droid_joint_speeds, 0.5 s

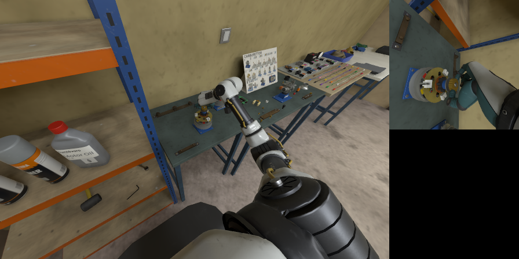R joints 27 44 100 62 -79 -59, 551 -409 148, 41 -24 -88, 50 87 0, 16, tips 17 25 107, 17 68 108, 7 44 65, -10 41 57, -21 40 52. Torso joints 360. Base. Head -31 46. Camera 74 -48 611, 57 -36 -73, -52 -85 1

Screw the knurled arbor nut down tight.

[0.15, -0.44, -0.02, -1.14, -0.40, 1.67, 0.98, 0.000, 0.000, 0.000, 0.000, 0.000, 0.000, 0.000, 0.002, -0.003, -0.001, 0.004, -0.003, -0.002, 0.004, -0.004, 0.000, 0.000, 0.000, 0.000, 0.00, 0.00]
